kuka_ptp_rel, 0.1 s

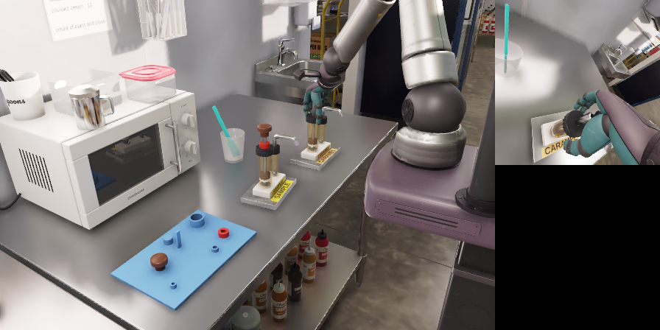R joints 54 33 16 111 86 -10 -87, 445 -334 164, 0 0 -100, 69 -72 0, 61, tips 15 9 125, 24 85 126, 6 85 125, -10 40 66, -21 39 60. Torso joints 811. Base. Camera -24 889 660, 45 -76 -46, -87 -50 -3

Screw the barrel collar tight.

PTP_REL {A1 -3.08, A2 -0.23, A3 -4.51, A4 -0.25, A5 2.09, A6 3.83, A7 -3.38}
GRIP(61.5)
